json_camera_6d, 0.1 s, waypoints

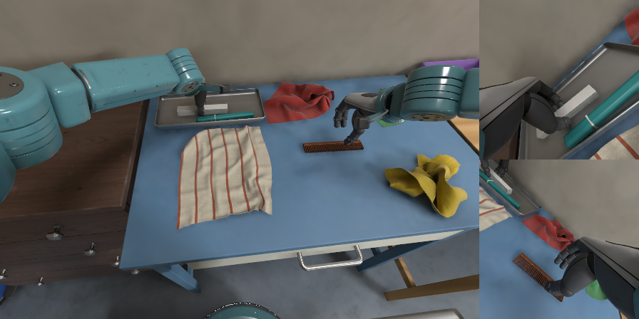R 257 -70 551, -1 57 82, -10 -82 56, 40, tips 15 19 125, 21 74 125, 4 74 125. L -114 -156 674, 0 56 83, 12 82 -56, 18, tips 15 -29 124, 21 -61 125, 4 -63 125. Base. Head -6 54. Camera 1260, 0 -58 -81
{"right": {"position": [0.257, -0.070, 0.551], "rotation": [-0.995, 0.078, -0.064, -0.100, -0.820, 0.564], "gripper": 0.040, "thumb": [0.015, 0.019, 0.125], "index": [0.021, 0.074, 0.125], "middle": [0.004, 0.074, 0.125]}, "left": {"position": [-0.114, -0.156, 0.674], "rotation": [0.993, -0.096, 0.066, 0.117, 0.823, -0.555], "gripper": 0.018, "thumb": [0.015, -0.029, 0.124], "index": [0.021, -0.061, 0.125], "middle": [0.004, -0.063, 0.125]}, "base": [0.000, 0.000, 0.000], "head": [-0.100, 0.948]}

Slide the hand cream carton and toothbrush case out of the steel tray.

{"right": {"position": [0.257, -0.069, 0.552], "rotation": [-0.994, 0.080, -0.075, -0.109, -0.821, 0.561], "gripper": 0.040, "thumb": [0.015, 0.019, 0.124], "index": [0.021, 0.074, 0.125], "middle": [0.004, 0.074, 0.125]}, "left": {"position": [-0.084, -0.156, 0.674], "rotation": [0.993, -0.096, 0.066, 0.117, 0.824, -0.555], "gripper": 0.003, "thumb": [0.015, -0.038, 0.122], "index": [0.021, -0.056, 0.124], "middle": [0.004, -0.060, 0.124]}, "base": [0.000, 0.000, 0.000], "head": [-0.096, 0.948]}
